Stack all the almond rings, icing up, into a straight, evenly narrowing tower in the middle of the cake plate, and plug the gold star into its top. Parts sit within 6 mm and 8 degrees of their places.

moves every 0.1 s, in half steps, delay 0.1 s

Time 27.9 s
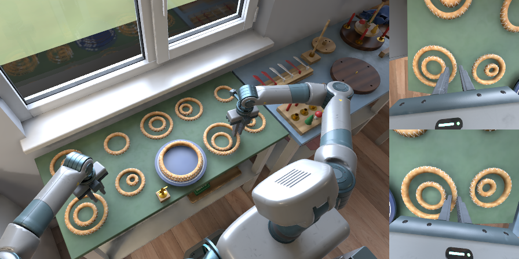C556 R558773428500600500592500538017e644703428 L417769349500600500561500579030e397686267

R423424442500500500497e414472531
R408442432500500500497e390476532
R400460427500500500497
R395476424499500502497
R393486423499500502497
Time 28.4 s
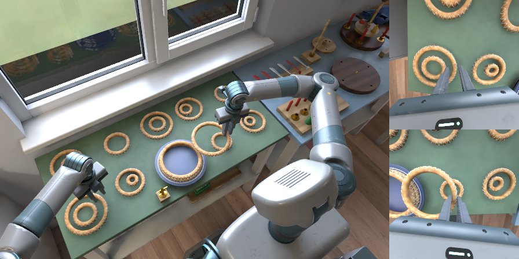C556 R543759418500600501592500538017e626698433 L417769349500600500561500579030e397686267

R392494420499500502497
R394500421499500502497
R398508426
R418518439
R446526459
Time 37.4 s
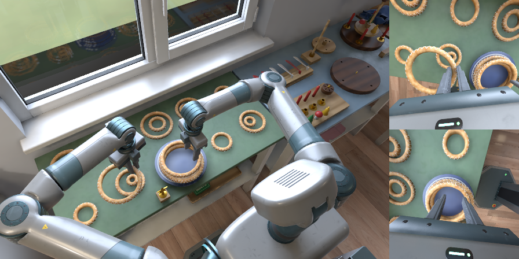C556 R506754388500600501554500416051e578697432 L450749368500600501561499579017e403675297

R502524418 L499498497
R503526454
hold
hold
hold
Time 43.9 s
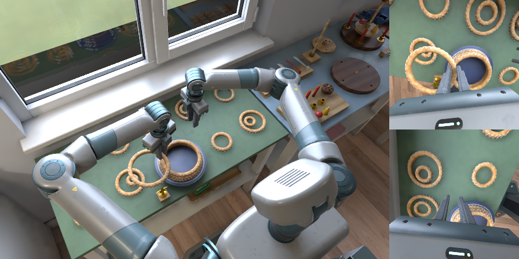C556 R507757433500600499559499419028e593696435 L479750387500600500561500579017e419674328

R501528562 L614514567
R501524529 L609520564
L600526559
R499504502502500501500 L572532543
L543532525
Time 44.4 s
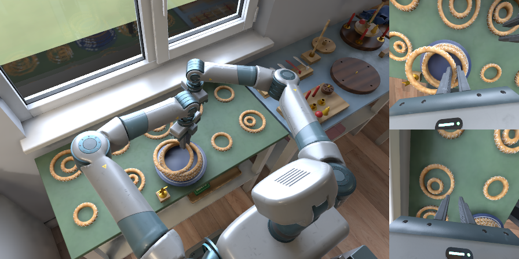C556 R508761447500600500561500420028e592697435 L501754401500600499561501579017e437677347

R499498497 L518524509
L506512502
hold
hold
hold
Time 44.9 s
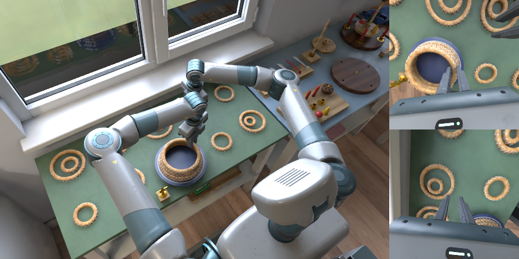C556 R508761447500600500561500420028e592697435 L507759404500600500561500579017e441681351

hold
R499498497
R498498496 L496498495
hold
hold
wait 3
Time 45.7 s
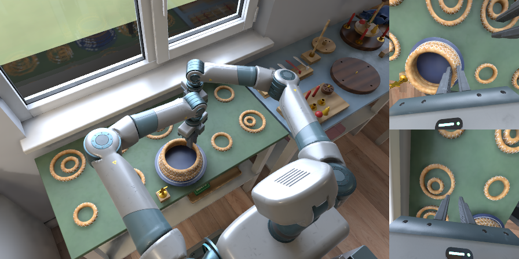C556 R507761447500600500561500420028e592697435 L507759404500600500561500579017e441681351

L500500496501500498500
L500504496
L500508496
Le498502499
R499496497
hold
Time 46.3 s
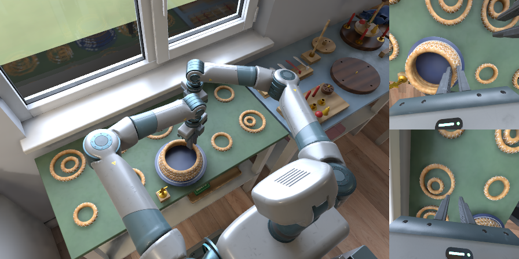C556 R507761447500600500561500420028e592697435 L507760404501600500561499579017e441682350

L501498498503500499513
hold
R499498497
L499498497500500500500
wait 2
L501496498
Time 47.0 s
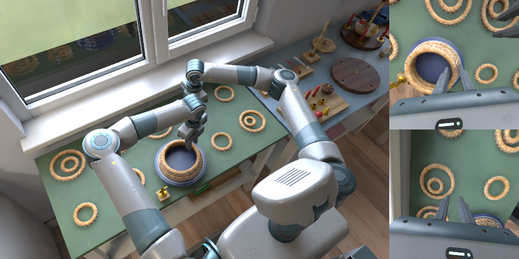C556 R507761447500600500561500420028e592697435 L507760404501600501561498579030e440681350

L501480498
L495464497
L472450492
L443448485
L406462476500498500500
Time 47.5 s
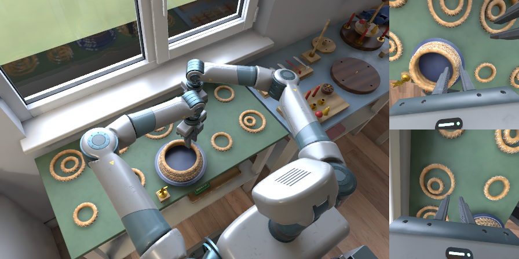C556 R507761447500600500561500420028e592697435 L505755403501600501561499579030e440678350

R498498496 L377480469
R486498489 L361498466
R471500479 L354506464500498500500
R444502462 L353512463499496502500e425506412
R419504444 L354512462
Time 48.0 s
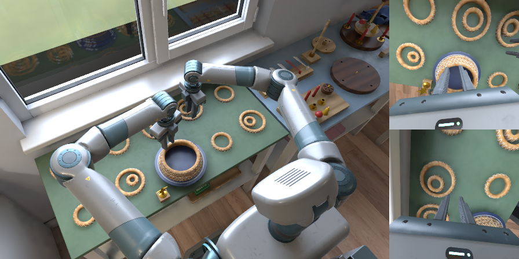C556 R505761445500600500561500420028e590697434 L479752398501600501560498580030e424677335

R399506431 L353512463
R391508426 L353512463499498502500
R388512427 L353514463499496502500
R396520432 L354514464
R423528449 L354512464500496500500
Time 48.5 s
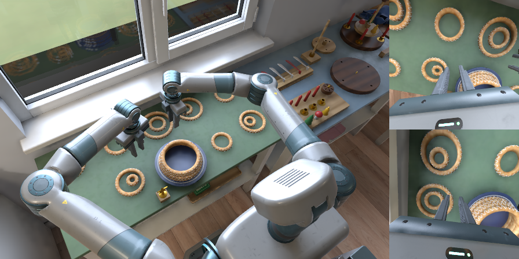C556 R484764432500600500561500420028e571698430 L449755391501600501558499581030e411679316

R455532467 L356512466e467512429
R479524484 L356512466499498502500e473510438
L356512466499498502500e479506444
Re492502497 L356512466499496502500
R503500499 L354512464
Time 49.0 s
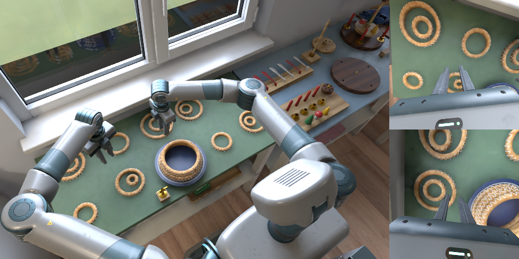C556 R475769426500600500561500420028e561701425 L419758384501600500557499582030e404681301

L354510464
L356512466501498503500
L356512466
L356512465501496503500
L359516465
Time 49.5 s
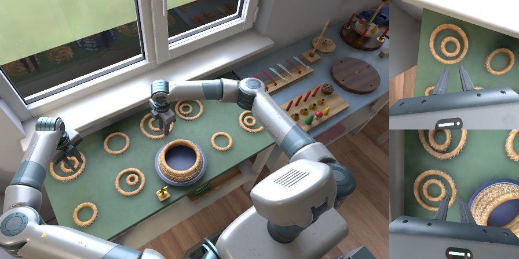C556 R475769426500600500561500420028e561701425 L389761377501600500555499583030e401683293

L369524467
L403534477498498503500
L442538487
L475528494
hold
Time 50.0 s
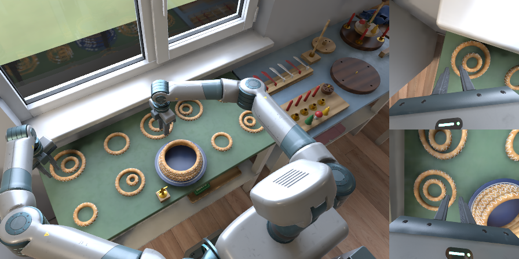C556 R475769426500600500561500420028e561701425 L367768372501600499554500584030e401688294

hold
L503498499502500501500
hold
hold
hold
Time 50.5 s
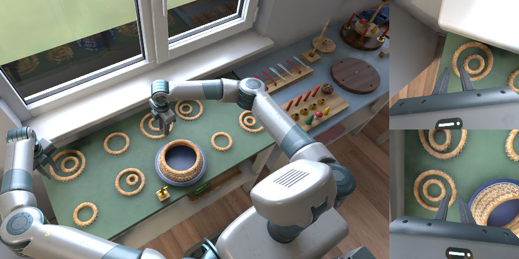C556 R475769426500600500561500420028e561701425 L366769372500600500554500584030e401689294

hold
R504498500 L506496502
L506494502
hold
R504498500
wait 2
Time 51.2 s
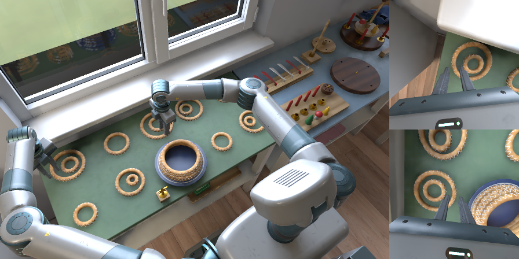C556 R476769426500600500561500420028e562701426 L367769372500600500554500584030e401689294

hold
R502510501500500500497
R501524503500500500497
R501540503500500500497
R502546501
R504542500
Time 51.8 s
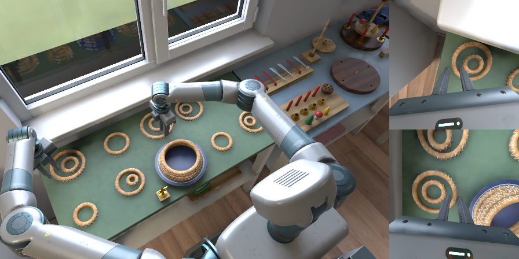C556 R476773427500600500561500420022e561702425 L367769372500600500554500584030e401689295

R503532499
R503518499
R503510499
hold
hold
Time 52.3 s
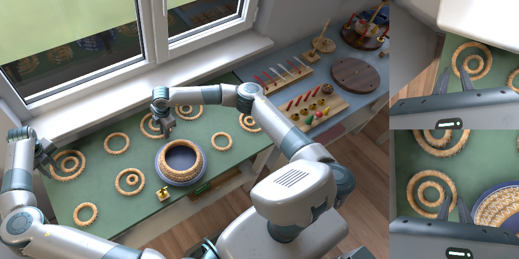C556 R476779427500600500561500420022e561706424 L367769372500600500554500584030e401689295

R503500499500500500497
hold
R503498499499500502497
hold
R503498499500500500497
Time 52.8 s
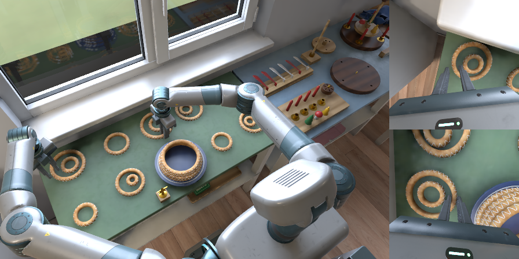C556 R476779427500600500561500420018e561706424 L367769372500600500554500584030e401689295

hold
R501494498500500500497
R503480499500500500497
R504458498500500500497
R510424488500500500497
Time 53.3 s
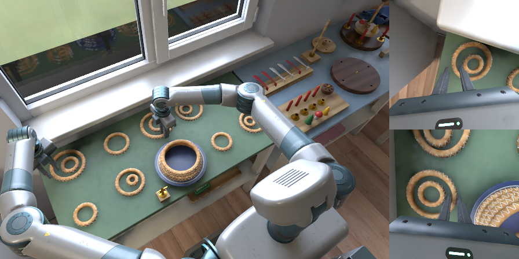C556 R476778427500600500561500420017e561706425 L367769372500600500554500584030e401689295

R517396473500500500497
R529378454500500500497
R538376436500500500497
R553392417500500500497
R562414399500500500497
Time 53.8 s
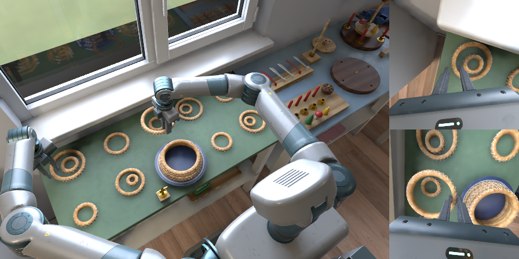C556 R480757419500600500561500420017e565696427 L367769372500600500554500584030e401689294

R571444384500500500497
R577468376498500499497
R579490372498500499497
R580506371498500499497
R579518372498500499497
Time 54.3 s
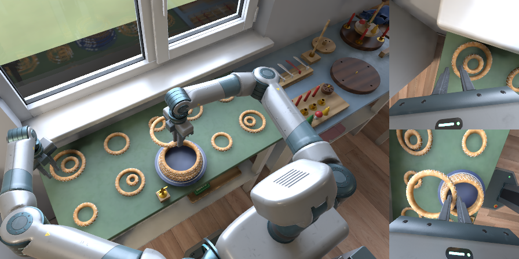C556 R494748396499600501560501420017e571691430 L367769372500600500554500584030e401689295

R574526379498500499497
R556534408498500499497
R536538440498500499497
R519530470497500498497 L503498499
R510518485498500499497
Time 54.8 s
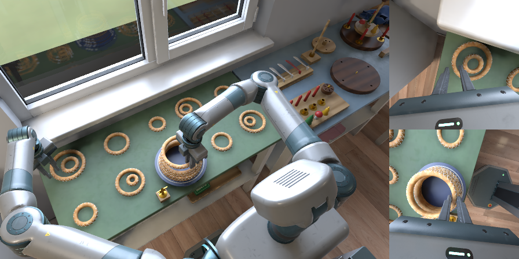C556 R505754377500600501560501420017e571696430 L367769372500600500554500584030e401689295

R506506494498500499497
R504500498499498502497
R503498499499498502497
hold
hold
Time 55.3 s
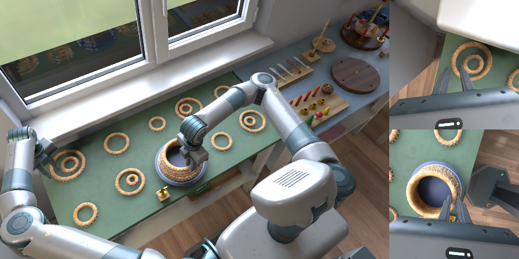C556 R506755376500600500561500421017e571698430 L367769372500600500554500584030e401689295

R503500499498500499500 L503510499500500500497
R502502501 L502524501500500500497
R502506501 L502538501500500500497
R502508501 L502544501500500500497
R503506499 L503538499500500500496
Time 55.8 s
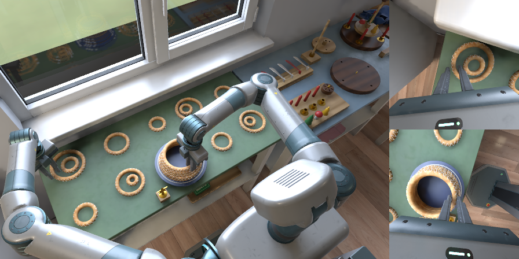C556 R506756376501600499561499421017e571698430 L367773372500600500554500584024e402691295

R503502499500500500500 L503528499
L504518498
hold
L503502499
hold
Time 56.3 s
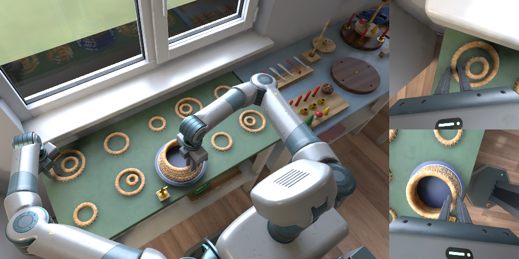C556 R506757376501600499561499421017e572699430 L367779372501600500554500584022e402694296

R503500499498500499513 L503498499499500502497
L503498499499500502497
L503498499500500500497
L503496499502500501497
L503496499502500501497
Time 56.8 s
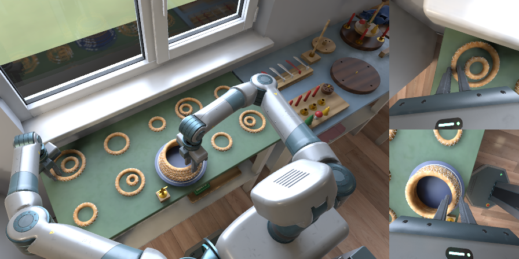C556 R506757376501600498561498421030e572699430 L367779372500600500554500584018e402694297

hold
R501488498 L503488499500500500497
R503472499 L503474499500500500497
R504456512 L514452500500500500497
R507448538502500501500 L536434499500500500497
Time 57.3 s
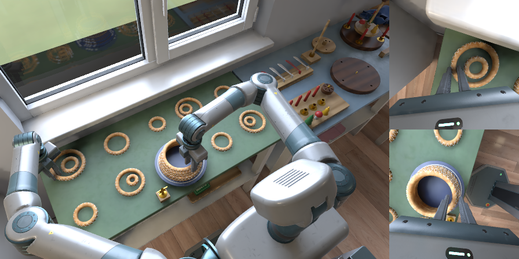C556 R506755376501600498561498421030e571698430 L367777372500600500554500584017e402693296

R508452574 L567426500500500500497
R512468607 L598432503500500500497
R515488630 L619442502500500500497e494464475
R516502643 L633450504500500500497
R516514647502502501500 L638454502499500497497
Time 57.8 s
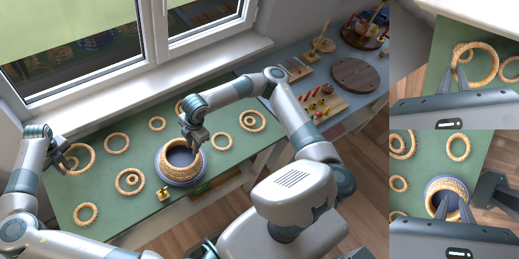C556 R507748394501600498561498421030e581693433 L383764373499600500554500584017e400686290

R516522647 L639456501499500497497
R515530644 L641456502499500497497
R516536643504500500500 L641456502499500497497
R514542642 L643458503499500497497
R514546642 L643460503498500499497e511476535
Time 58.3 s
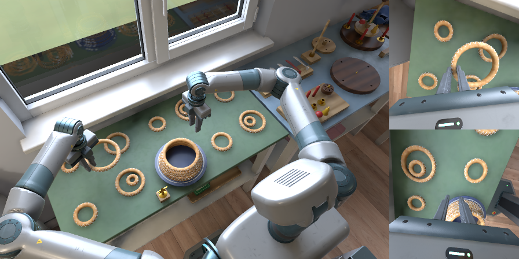C556 R510753424501600499561498420030e593695435 L410756374499600500554500584017e400681289

R515550637 L643464503500500500497e514474545
R513556632503500502500 L643468503498500499497e518476554
R512558607 L643470503499500497497e520480558
R509556572 L643474503499500497497e525480565
R504542538 L644480501501500498497
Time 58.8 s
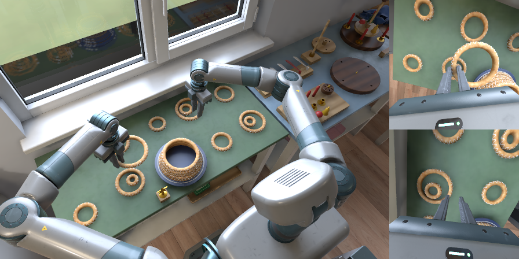C556 R512764450500600499561499420030e596699435 L439749375499600500554501584017e403676297

R500524514 L645484502501500498497
R501510503 L645488502501500498497
L645494502499500497497
L643500503499500497497
L639508501499502497497e554496591
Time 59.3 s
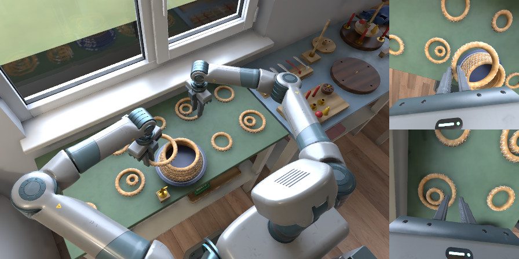C556 R513769453500600500561500420030e596701435 L468747376499600500554500584017e409673312

L616516500500502500497e552502583
R501498498 L579526498500500500497e536510556
L543526499501500498497
L518518497
L506506499501500498500
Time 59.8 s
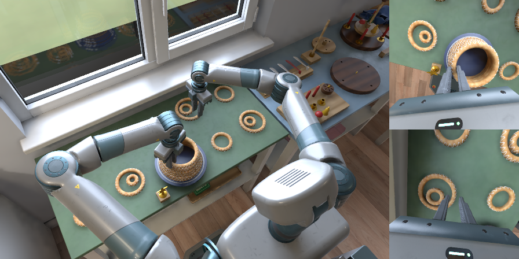C556 R513769454500600500561500420030e596702435 L487751376500600500554500584017e418673327

hold
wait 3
R499498497 L499500497
L498500496
L498500496
R499498497
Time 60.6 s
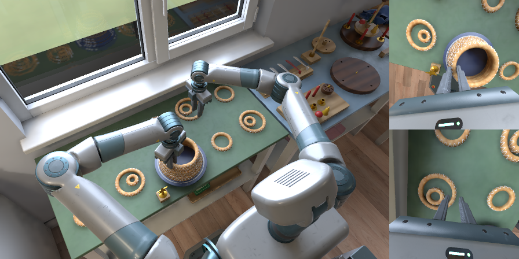C556 R513769453500600500561500420030e596702435 L487752376500600500554500584017e419674327

hold
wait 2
R500510500500500500497 L501500498499500502500
R499524502500500500497e489506498 L501502498
R499538502500500500497 L501506498497500501500
R497542501 L501508498
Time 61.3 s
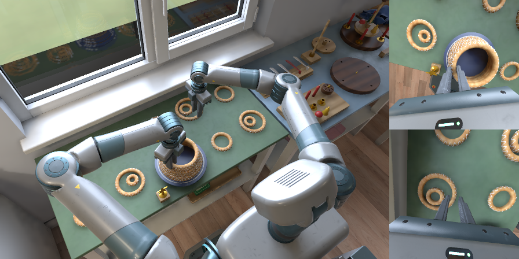C556 R512771454500600500561500420027e596702434 L487752376499600499554501584017e419674328

R498538499
R499530497
R501520498
R501510498 L502498497499500502500
hold
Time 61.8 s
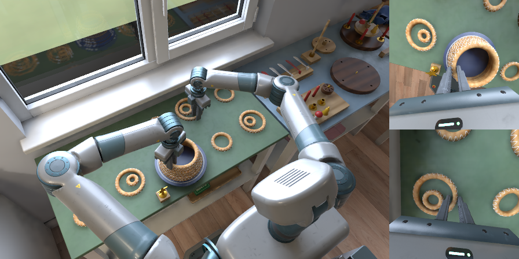C556 R512778454500600500561500420024e595705434 L487753376500600499554501584017e419675328

L501498498
hold
R501498498500500500497 L499500497500500500513
R501498498500500500497
R501498498500500500497
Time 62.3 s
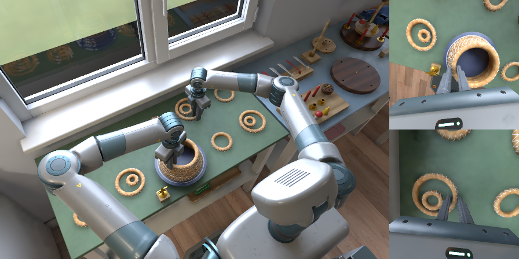C556 R512779454500600500561500420021e595705434 L487753376499600498554502584025e419675328

L501498498
R501498498500500500497
hold
R499496497500500500497 L501496498
R499484497500500500497 L501484498
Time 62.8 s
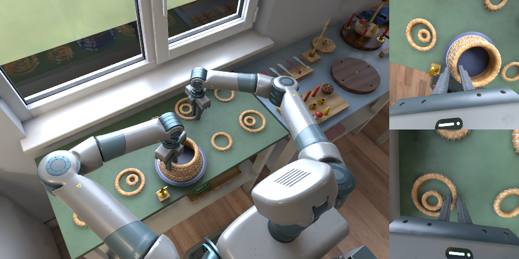C556 R512779454500600500561500420017e595705434 L487753376499600498554502584030e419675328

R499466494500500500497 L497470498
R499436483500500500497 L485458493
R498414463500500500497 L467458484
R495402437500500500497 L439476473
R491400416500500500497 L410498462503500499500
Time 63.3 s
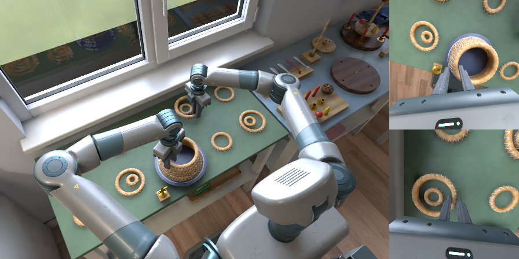C556 R512771452500600500561500420017e595702434 L485748375499600498554502584030e418672326

R491406402500500500497 L391520455
R489412394500500500497 L384534452e442528394
R490420385500500500497 L384542452e447528393
R491430380500500500497 L384544455
R491444373498500499497 L385546453
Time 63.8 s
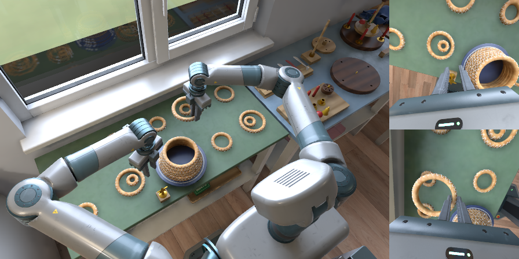C556 R510752433500600501560501420017e595693435 L464751367500600499554501584030e406675306

R489456368498500499497 L387550454502500501500
R488468362498500499497 L393556456
R488478362498500499497 L404560461
R491488361498500499497 L433556472
R490496363498500499497 L463546484
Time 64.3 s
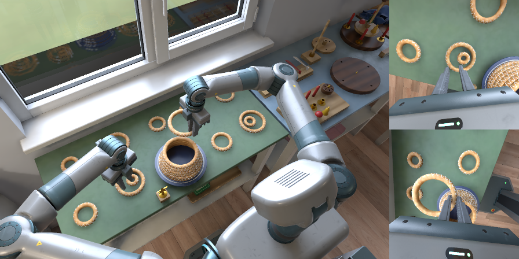C556 R507744406500600501560500420017e586689434 L442762358500600500554500584030e399683286

R490504366500500500497 L485530493
R493512377499500502497 Le501502503
R495522407499500502497
R499528442497500501497
R501522472498500499497
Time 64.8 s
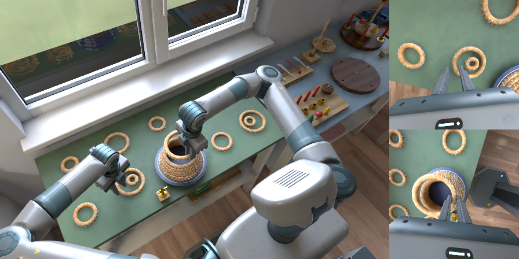C556 R505745381500600501560501420017e572690431 L436769356500600500554500584030e399686282

R502512489498500499497
R502504497500500500497
R503500499499500502497
R503498499499500502497
R502498501500500500497
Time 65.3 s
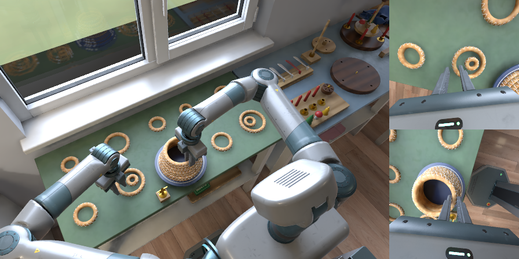C556 R505748377500600500560500420017e570692430 L436769356500600500554500584030e399685282

R503498499500500500497
R501498498502500501497
R503498499502500501497
R503498499502500501497
R503498499500500500497 L504496500
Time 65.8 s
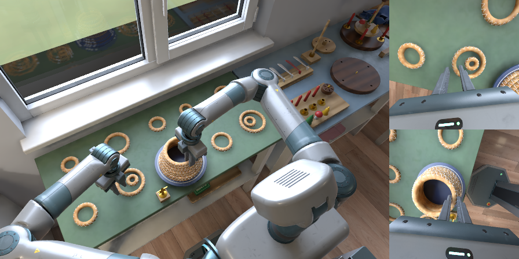C556 R504748377500600500560500420017e570692430 L436769356500600500554500584030e399685282

hold
hold
L503498499
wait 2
R503500499
R504502500498500499500
R504506500
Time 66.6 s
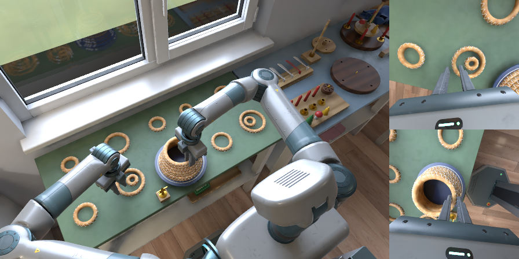C556 R505748377500600500560500420017e570692430 L437769357500600500554500584030e399685282

R503508499
hold
hold
R503500499
R503500499498498499514
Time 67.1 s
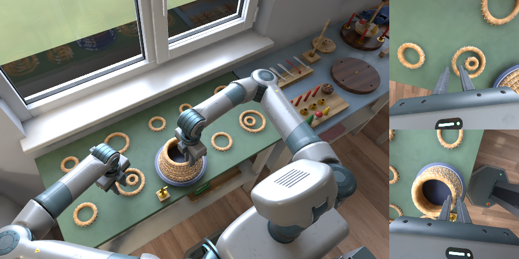C556 R505750377501600499560499420017e570694430 L437769357500600500554500584030e399685282

hold
hold
hold
R503496499
R503482499
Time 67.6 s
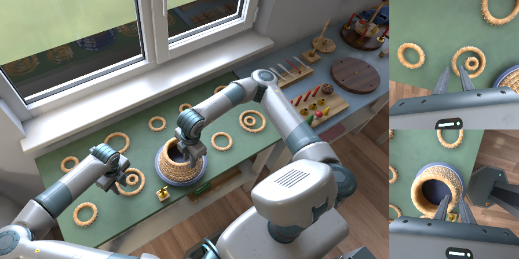C556 R505750378501600498561498421031e570694430 L437769357500600500554500584030e399685282

R504468500
R517452511
R535446523e540452516
R565462543e578460523
R589486561e612480529
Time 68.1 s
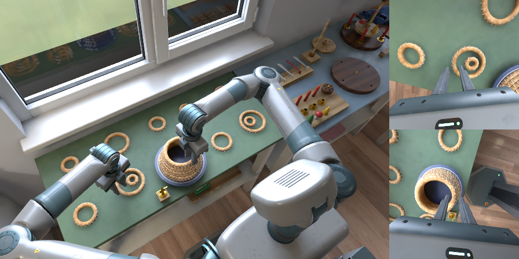C556 R507744379501600499561498421031e573689431 L437769357500600500554500584030e399685282

R606510572502500501500e637504527
R612522578
R612528578
R612530578
R612530578
